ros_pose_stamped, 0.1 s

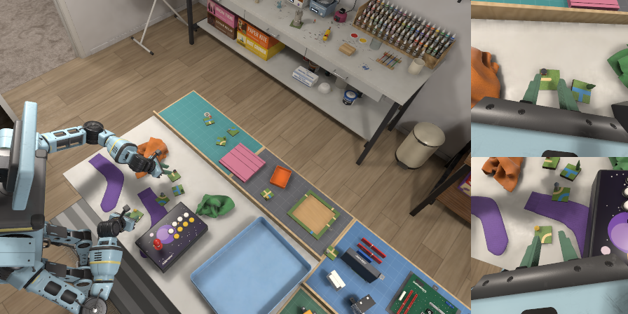R 444 -42 113, 38 54 -75, 82 -57 0, 35. L 647 203 79, 63 15 -76, 23 -97 1, 33. Base. Camera 664 -793 1624, 19 53 -83, 96 -26 5
right_pose: {position: {x: 0.4436, y: -0.0417, z: 0.1130}, orientation: {x: -0.831, y: -0.432, z: -0.311, w: 0.162}}
right_gripper: {position: 0.0346}
left_pose: {position: {x: 0.6466, y: 0.2026, z: 0.0790}, orientation: {x: -0.931, y: -0.110, z: -0.345, w: 0.038}}
left_gripper: {position: 0.0325}
base: {forward: 0.0000, left: 0.0000, turn_left: 0.000}

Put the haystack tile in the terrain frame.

right_pose: {position: {x: 0.4221, y: -0.0123, z: 0.0830}, orientation: {x: -0.840, y: -0.414, z: -0.315, w: 0.155}}
left_pose: {position: {x: 0.6210, y: 0.1844, z: 0.0940}, orientation: {x: -0.937, y: -0.032, z: -0.347, w: 0.009}}
base: {forward: 0.0000, left: -0.0001, turn_left: 0.000}
